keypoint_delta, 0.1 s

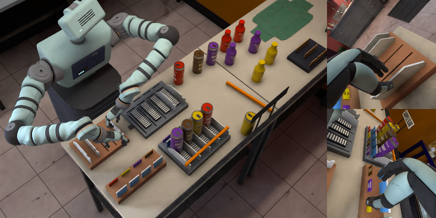R -193 1329 737, 0 100 0, 98 0 19, 46, tips 13 10 104, 20 68 105, 5 69 105. L -220 1417 897, 0 100 0, 74 0 67, 19, tips 13 -23 104, 20 -55 105, 5 -55 105. Base. Camera 1511, 0 82 57, 100 0 0

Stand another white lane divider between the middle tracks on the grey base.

R501500500495500500503500502t500500500i500500500m500501500 L500520500497500496504500502t500500500i500500500m500500500 B500500500
